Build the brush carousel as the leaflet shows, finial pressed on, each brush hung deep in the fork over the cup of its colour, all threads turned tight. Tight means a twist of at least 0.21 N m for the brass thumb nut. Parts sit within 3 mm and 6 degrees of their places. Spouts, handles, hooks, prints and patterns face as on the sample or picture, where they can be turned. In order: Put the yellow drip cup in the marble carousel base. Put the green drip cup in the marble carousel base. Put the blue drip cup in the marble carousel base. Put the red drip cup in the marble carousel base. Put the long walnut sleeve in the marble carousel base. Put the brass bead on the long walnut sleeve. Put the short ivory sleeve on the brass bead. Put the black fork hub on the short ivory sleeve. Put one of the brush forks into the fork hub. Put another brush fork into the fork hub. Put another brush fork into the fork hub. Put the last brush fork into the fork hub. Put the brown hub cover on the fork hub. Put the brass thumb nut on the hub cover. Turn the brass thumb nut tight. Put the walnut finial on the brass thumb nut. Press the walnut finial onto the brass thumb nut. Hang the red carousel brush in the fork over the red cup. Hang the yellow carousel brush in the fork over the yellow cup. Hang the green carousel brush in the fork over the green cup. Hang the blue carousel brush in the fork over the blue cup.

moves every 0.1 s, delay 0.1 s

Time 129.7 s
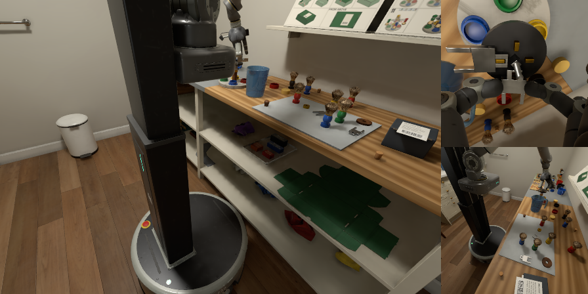C534 R533558576525596513512484598027t500472658i530607670m500524660r470607670e518436486

R502500499
R501501500497500503500
R501503500494500507500
R502505501494500511500
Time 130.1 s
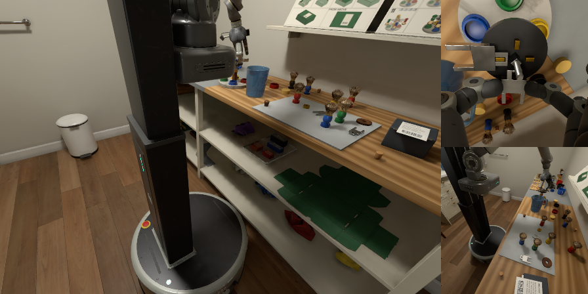C534 R534559576522597509512488599027t500472658i530607670m500524660r470607670e521439487

R502506501495500513500
R502504500496500511500i500499501
R500502500i500497502m500494497r500497502
Ri500495503r500495503
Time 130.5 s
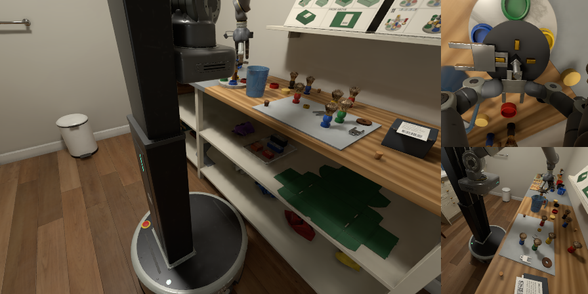C534 R534561576506600502514498599027t500472658i530607670m500524660r470607670e527445488

Rt500503499i500498501m500495498r500498501
R500500500i500500499r500501499
Ri500502498r500503498
Ri500503498
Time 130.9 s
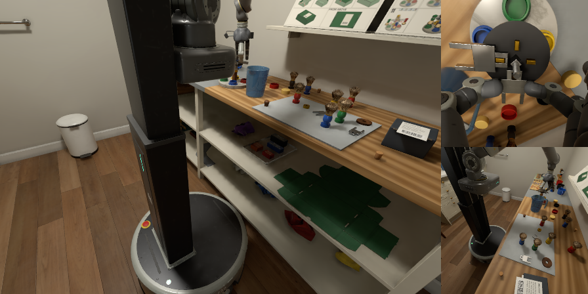C534 R534561577506600502513498599027t500472658i530604672m500523660r470604671e527445488

Rt500502499i500502499m500497499
Rt500501500i500499501m500499500r500499500
R500499500t500499500m500501500r500499501
Rt500497500m500502500
Rt500496500m500504500
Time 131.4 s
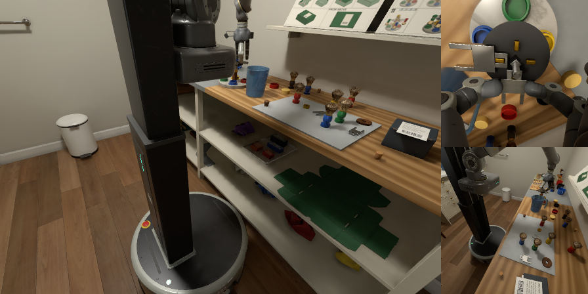C534 R534561577506600502513498599028t500472658i530605671m500524660r470605671e527445488

Rt500496500i500509495m500505500r500508495
R500498500i500514491r500514491
R500492499i500515489r500515489
R502485497t500498500i500510492m500503500r500511491
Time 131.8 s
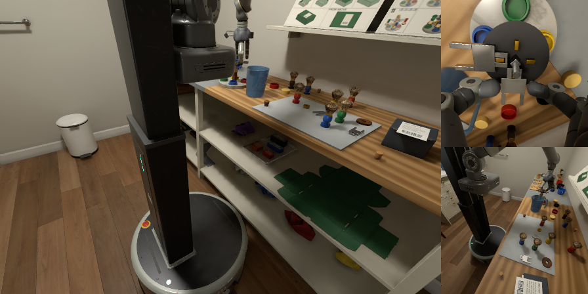C534 R534560577506600502513498599037t500468658i530615665m500529660r470616665e527444488

R508481489i500507494
R515481480i500504496r500508493
R525488467499499499500
R533496456r500505496e515481469
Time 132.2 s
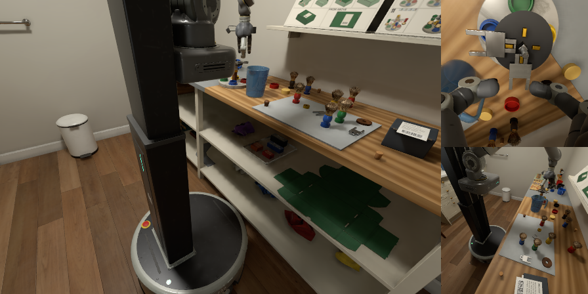C534 R539552570506600502513497599040t500467658i530623658m500531660r470621660e529437480

R537500450499500499500i500501499r500502498
R539501448499500499500
R538501449499500499500
R538501450499500499500i500501500
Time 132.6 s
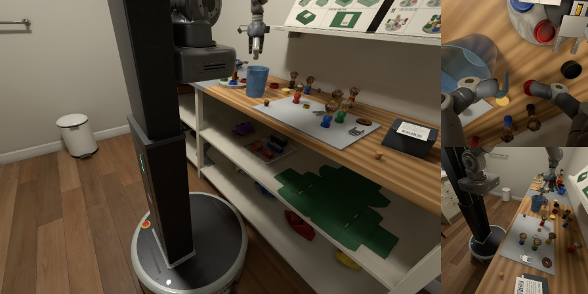C534 R556552549509600501512498599041t500467658i530624657m500531660r470625657e535429465

R538501449499500498500
R538501449499499498500
R538501449e509492470
R538501449499500499500e509494470
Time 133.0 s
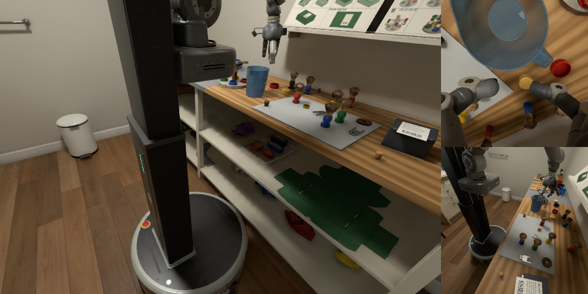C534 R573553527511599501511498599041t500467658i530625657m500531660r470625657e538423451

R539501449499500498500e506495472
R538501449499500498500e505496474
R537501449e506497475
R538501450499500498500e507498475
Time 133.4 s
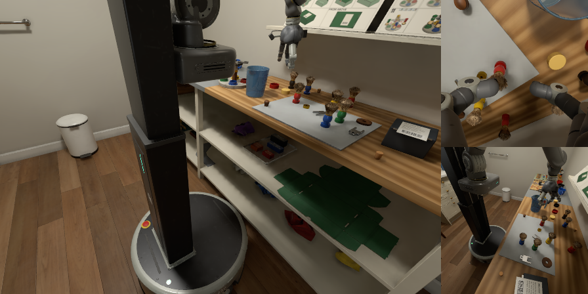C534 R590553504513599500511498599041t500467658i530625657m500531660r470625657e541421439

R538501450
R538502450499500498500
R537508450499500498500
R535517453
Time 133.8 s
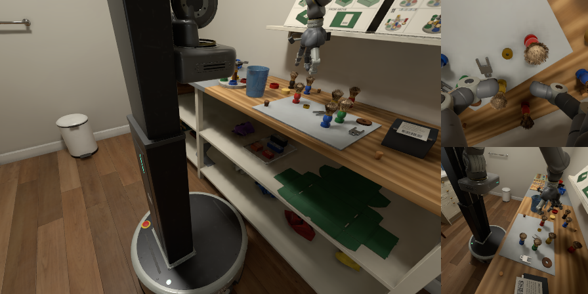C534 R608554482515599499510499599041t500467658i530625657m500531660r470625657e545422428

R530532460499500499500
R523545469
R514551482499499498500
R506549492
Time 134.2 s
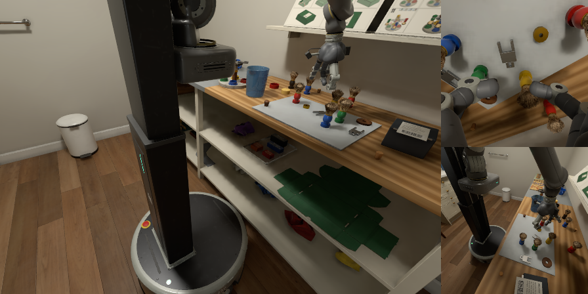C534 R620570466516599498510500599041t500467658i530625657m500531660r470625657e556433425

R501536498500500499500
R500522501
R500509500
hold
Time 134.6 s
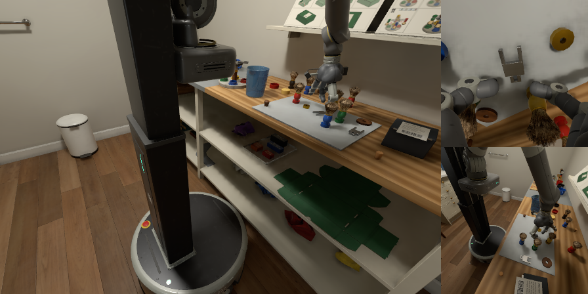C534 R621584465517599498510500600041t500467658i530625657m500531660r470625657e561439428

R499500501
hold
hold
hold
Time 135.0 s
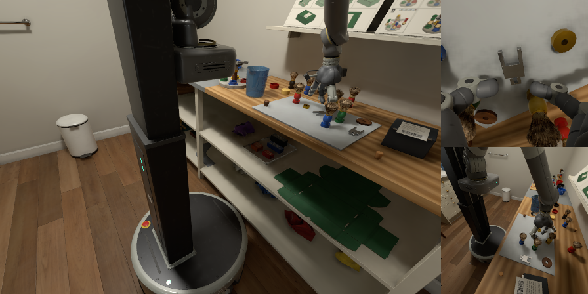C534 R621584465517599498509500600041t500467658i530625657m500531660r470625657e561439428

R499504500
R499509500
R500516500
R501519500e508513503
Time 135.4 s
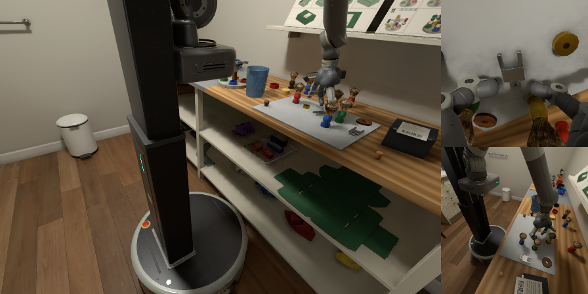C534 R621588465517599498509500600041t500467658i530625657m500531660r470625657e562441430

R500516500e507511502
R500509500
R499504500
hold
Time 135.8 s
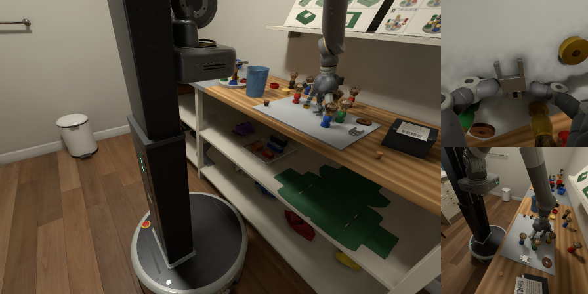C534 R621593465517599498510500600041t500467658i530625657m500531660r470625657e564444430

hold
Rt500505500m500496500
Rt500506500m500495500
Rm500495500
Rt500504500m500495500
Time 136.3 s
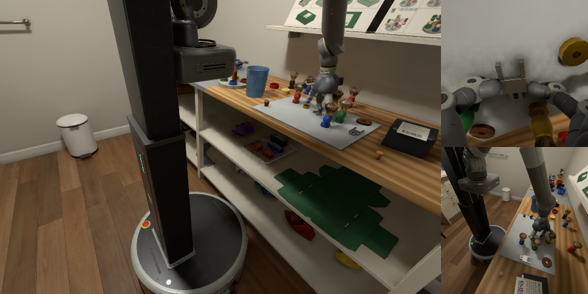C534 R621593465517598498510500600032t500471658i530625657m500527660r470625657e564444430

Rt500499500m500495500
Rt500499499m500498499r500499501
Rt500501498i500497503m500496498r500495504
Ri500494505r500493506
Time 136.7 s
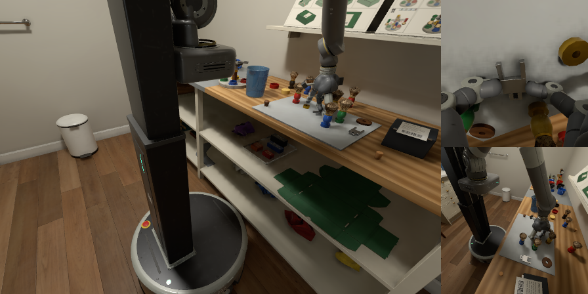C534 R621593465517598498510500600030t500471658i530624657m500525660r470624658e564444430

Rt500504499i500493506m500496499r500493506
Rt500504499i500493506m500495499r500492506
Rt500505499i500492506m500494498r500492506
Rt500505498i500492506m500493497r500492506
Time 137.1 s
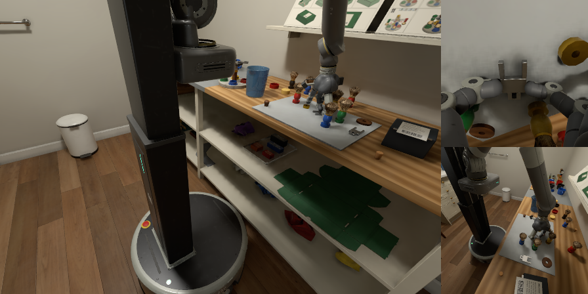C534 R621593465517599499509499600029t500472658i530620661m500524660r470614666e564444430

Rt500506498i500492506m500492497r500492505
R500501499i500492506r500492505
R500494499r500493504
R500485499i500492506r500493504
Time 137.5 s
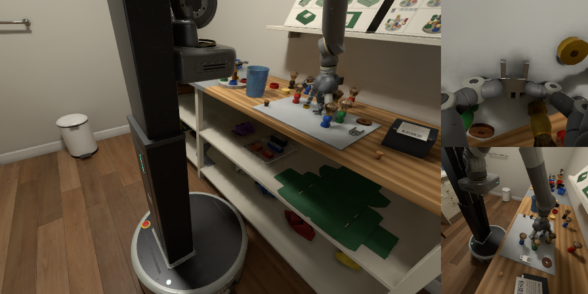C534 R621592465517599499509499600028t500472658i530615665m500524660r470605672e564443429

R500469499i500492505r500494503
R499455501i500492505r500495502
R495446505i500493504r500496502
R489446510500500501500i500493504r500496502
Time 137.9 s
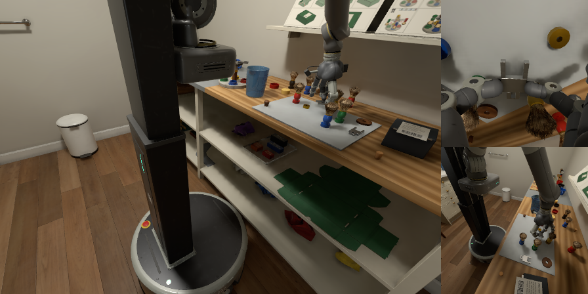C534 R620574466518598499510500600027t500472658i530605672m500524660r470598675e556432426

R478457522501500502500
R466470532501501502500i500495502
R458480539501501503500
R455486543502501503500i500497501r500499500e484488512
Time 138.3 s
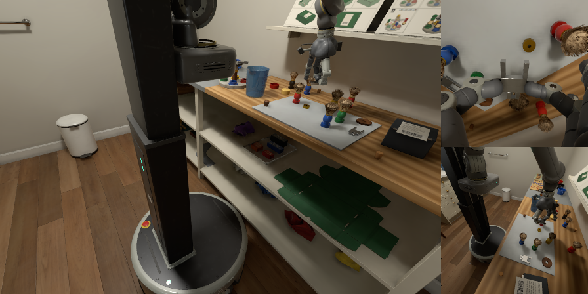C534 R606559478515599500510498599027t500472658i530598675m500524660r470595676e545422428

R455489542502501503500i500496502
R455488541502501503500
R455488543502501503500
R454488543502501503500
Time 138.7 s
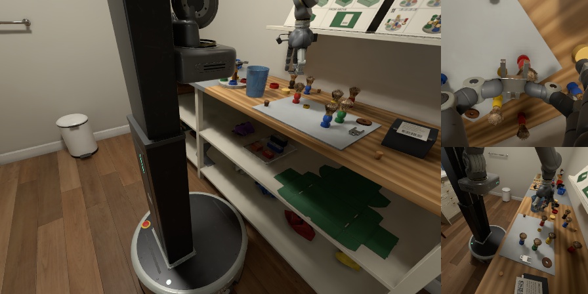C534 R586554497512599503512496599027t500472658i530595676m500524660r470594676e537418435

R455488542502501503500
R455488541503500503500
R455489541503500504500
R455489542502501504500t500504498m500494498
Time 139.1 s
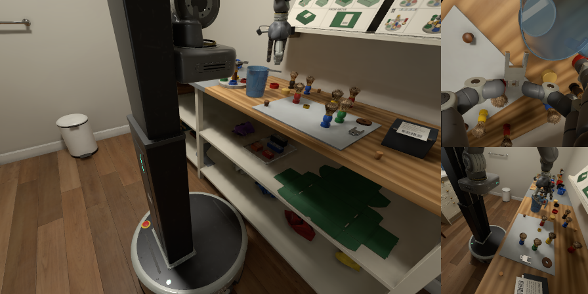C534 R565549515507600506513493599017t500476656i530595677m500517657r470594676e531415442

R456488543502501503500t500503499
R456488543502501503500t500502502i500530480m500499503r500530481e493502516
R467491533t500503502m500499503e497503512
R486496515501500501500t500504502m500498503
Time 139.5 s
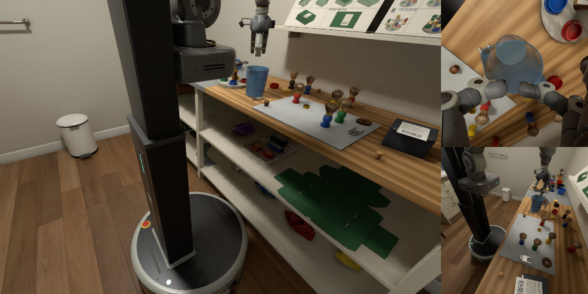C534 R547544532504600508515492598012t500479657i530616664m500515659r470617664e527416449

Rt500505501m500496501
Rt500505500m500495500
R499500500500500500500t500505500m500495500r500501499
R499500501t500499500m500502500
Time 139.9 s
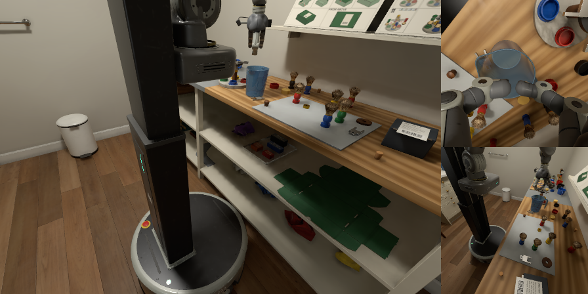C534 R546544533504600508515491598002t500484658i530624657m500510660r470624657e527416449

R501500499500497500500t500490500m500513500
R502500496501493500500t500481501m500522500
R504501492503485500500t500482500m500519500r500502498
R505503488504476500500m500512500
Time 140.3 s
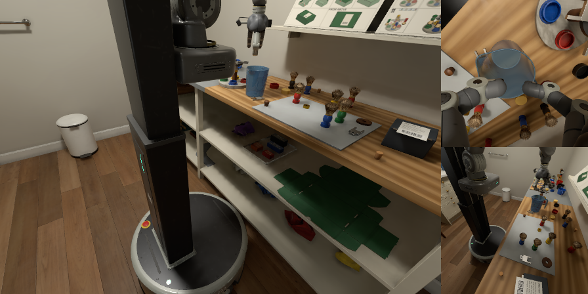C534 R547544531503599510503490599034t500470659i530624657m500528660r470623658e528416447

R508504484505468499500t500494499
R510504481507463499500
R510504480508460498500
R510505480509459496500e526511461
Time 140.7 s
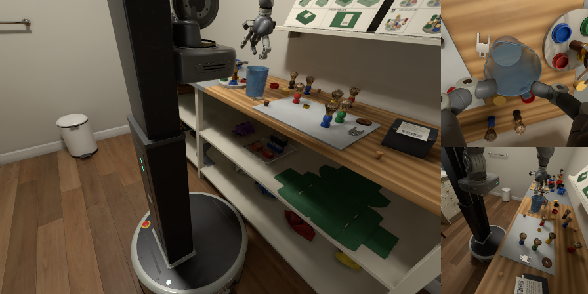C534 R550546524496598520451481585044t500465658i530624657m500533660r470623659e536417434

R509505481509459495500
R509505481510460494500
R510508481511461493500
R510513480511461492500
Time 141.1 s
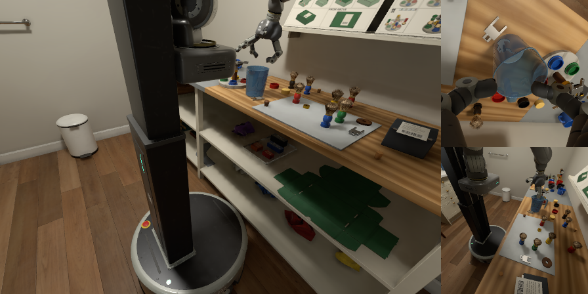C534 R554548516490595531410478537045t500464658i530624657m500533660r470623659e548425416

R509525481511463491500
R508538483511467491500
R506549487509474493500
R504555492507483495500
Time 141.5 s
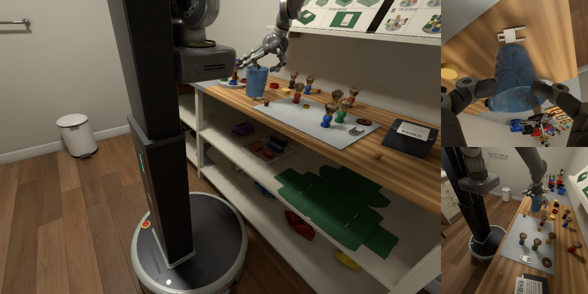C534 R558564509483590539402488485045t500464658i530624657m500533660r470623659e562442403

R502554495504491497500
R500547498
R500535499500500499500
R500522499
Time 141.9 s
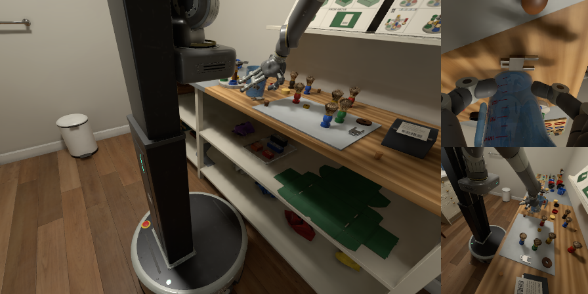C534 R558584508482589541403492476045t500464658i530624657m500533660r470623659e570454408

R501510499
hold
R500500500
hold
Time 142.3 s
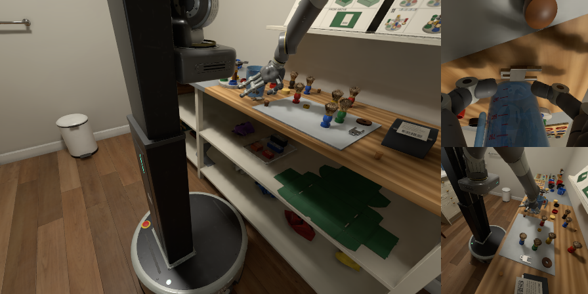C534 R559587507483589541403492476045t500464658i530624657m500533660r470623659e570455409

R500500500
R500503502
R499508505499499500500
R497513507
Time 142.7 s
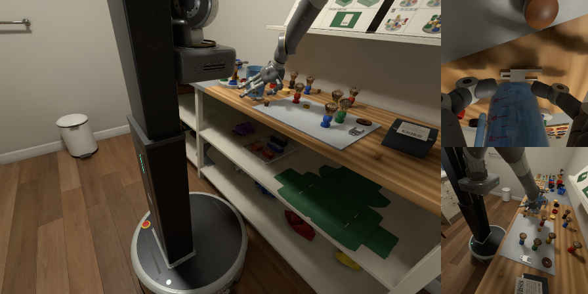C534 R558589508482590541403492476045t500464658i530624657m500533660r470623659e571456411

R496516509
R497513508
R499510504
R499506501
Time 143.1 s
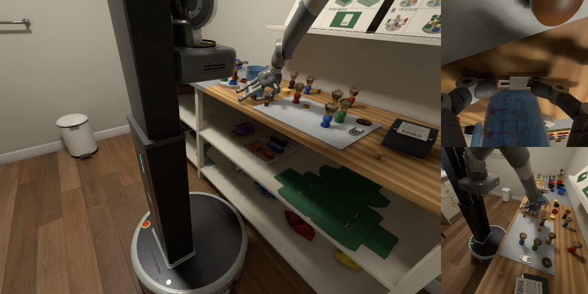C534 R557595511482590540403492476045t500465658i530624657m500533660r470623659e572459418

hold
hold
Rt500503501m500498500r500502498
Rt500507501m500495500
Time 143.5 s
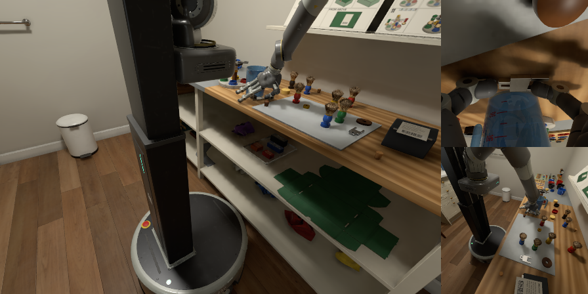C534 R557595512483590541403493476044t500465657i530624657m500533660r470623659e572458419

Rm500495500
Rm500495500
Rt500499501m500499500
Rt500500499i500499501m500496499r500502498
Rt500501499i500496504m500495498r500499501
Ri500494505r500497503
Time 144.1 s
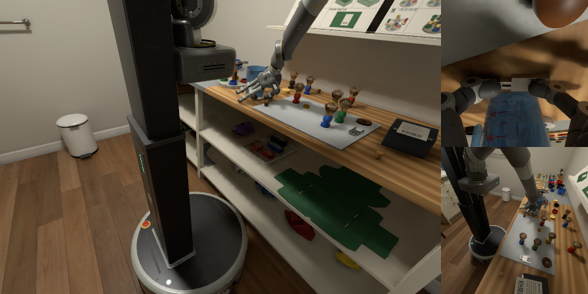C534 R557595511483590540403493476036t500469657i530624657m500528660r470622660e572458419

Rt500503500i500492506m500495498r500496503
Ri500492506r500496503
Ri500493505r500497503
Rr500495504
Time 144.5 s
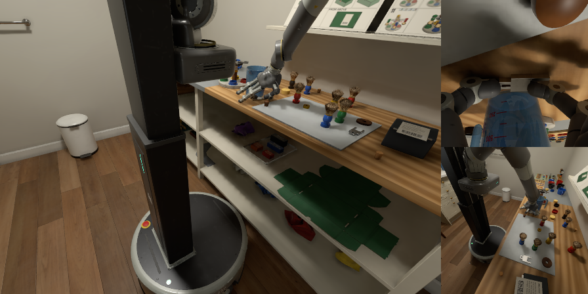C534 R557595511482590540403492476035t500469657i530619662m500528660r470617664e572459418

R500498498i500493505m500495498r500496503
R501492497
R503486495t500505499i500492505m500493498
R504482492t500504498i500492505m500494498r500499500
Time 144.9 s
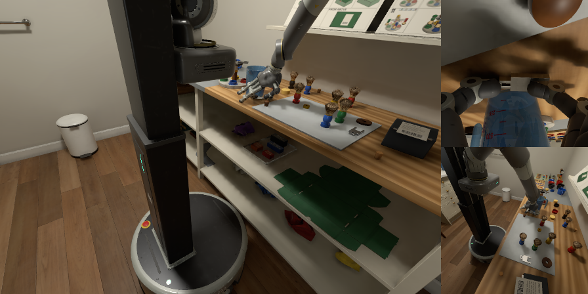C534 R557593511482590540403492476034t500469658i530613666m500527660r470610669e572457415

R510483483t500503499i500493504m500496499r500501499
R517485472t500502499i500496503r500504497
R523486461t500503499i500497502
R527486455i500498502m500495498
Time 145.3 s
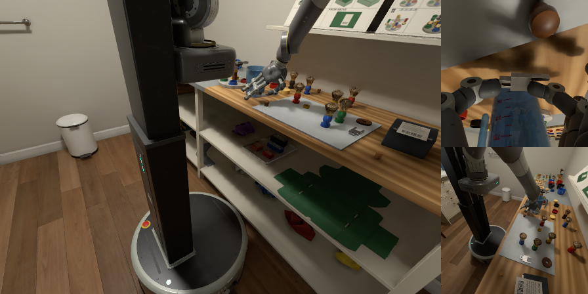C534 R563585501483590540403492476034t500470658i530605670m500528660r470607671e569456398

R528486453t500504498i500496503m500494498r500504497
R528488454i500494503m500493498r500502499
R524495461t500505498i500494503m500492497r500501499
R518505470i500495502
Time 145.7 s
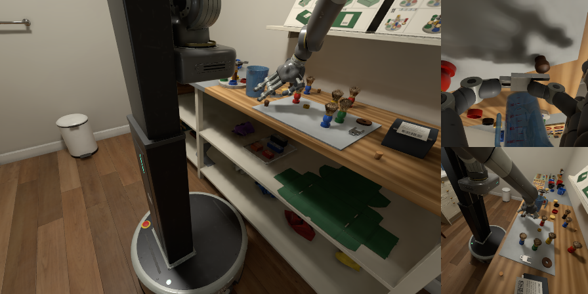C534 R576580481483590541403492476034t500470658i530600674m500528660r470609670e562458377

R512519482499500500500i500496502r500499500
R505529493r500495503e509520500
R501528499r500494504
R499520499r500494504
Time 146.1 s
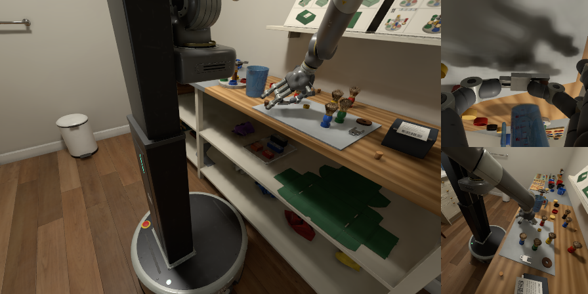C534 R580589474482590540403491475034t500470658i530596676m500528660r470606671e564466375

R500511499
Ri500496502r500499500
hold
R498506499
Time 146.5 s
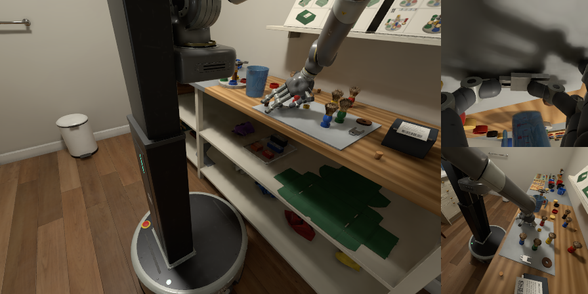C534 R580591474479590539404488476034t500470658i530599674m500528660r470601674e566467377

Rr500498501
R499505500497499495500r500496502
R499503500491499494500
R499502501487499493500
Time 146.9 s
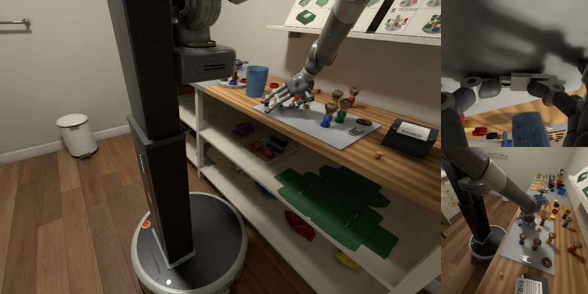C534 R580592474479592534404487476034t500470658i530598674m500528660r470600675e567463383

R499502501485499493500
R500502501484499494500r500498501
R501502502484499494500
R501501502488500495500
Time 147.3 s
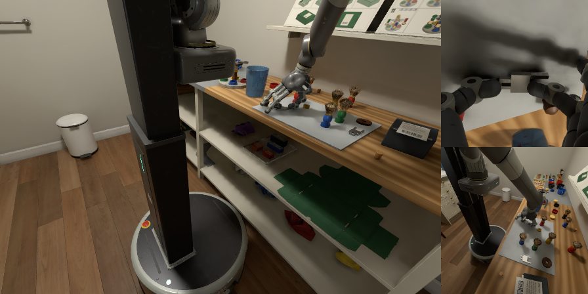C534 R580592474485598511403488478034t500470658i530597675m500528660r470598675e568452404

R500501502493500497500
R500501500
hold
hold
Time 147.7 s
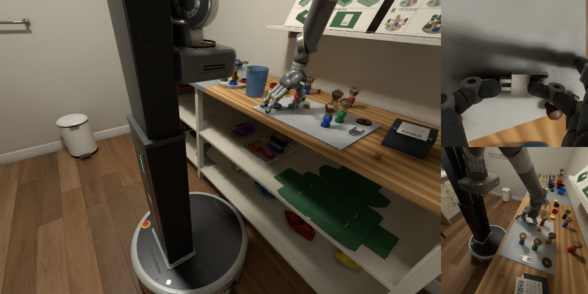C534 R580593475488599502403489479034t500470658i530596675m500528661r470597676e568450410

Rt500504499i500498501r500499500
Rt500502500i500499500m500496499
Rt500499500i500499500m500501500r500501500
Rt500498500i500500501m500502500r500501500
Rt500496500i500500501m500504500
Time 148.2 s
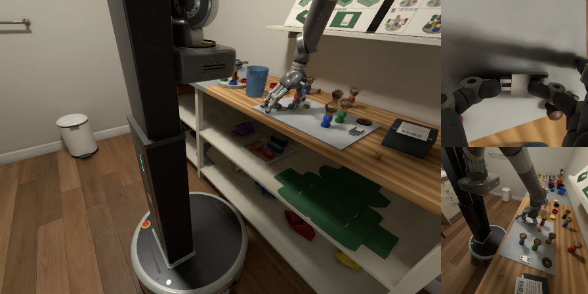C534 R580593475489599502403489479035t500469658i530597675m500529661r470597676e568450410

Rt500495500i500499500m500505500
Ri500500499
Rt500498500
Ri500499500
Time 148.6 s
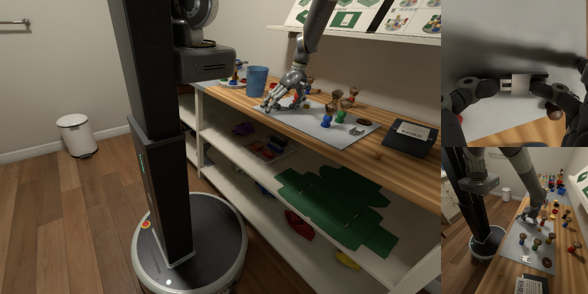C534 R580593475488599502403489479045t500465657i530597674m500534661r470597676e568451410

hold
Ri500498501
hold
Ri500498502
hold
Rt500503500i500514493m500500499r500513492
R500496500500501500500i500527482m500497499r500528481
R500490500500502500500t500502500m500499499
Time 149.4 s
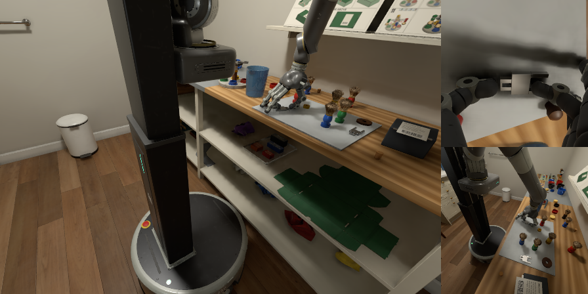C534 R580592475488599502403489479043t500467657i530610669m500533660r470609669e568450410

R499489500499510499500t500502500i500513490m500496499r500513490
R498492500498519499500t500500501i500506495m500499500r500505496
R498494501496529499500t500502500i500501499m500497500r500500499
R498495500496538498500t500501500i500501499m500500501r500502498
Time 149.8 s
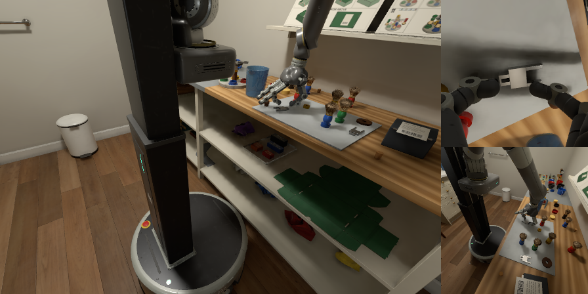C534 R579588475490600502401490507039t500468658i530624657m500530660r470623658e565445412

R497495500496542498500m500498500r500501500e491485513
R497495500496543498500m500499500r500502499e491486514
R498495500497544498500
R497495500497544497500
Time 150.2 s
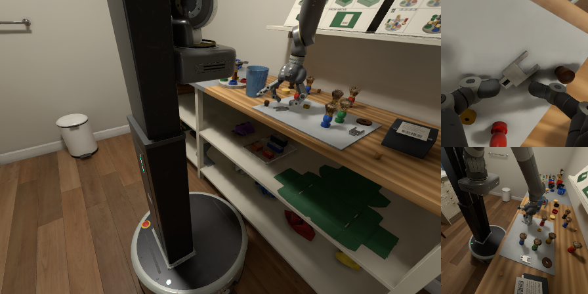C534 R578586475495600501426495567037t500469658i530624657m500529660r470625657e560438419

R497495500497541497500
R497496500498536498500
R498498500499527499500
R499498500500517499500
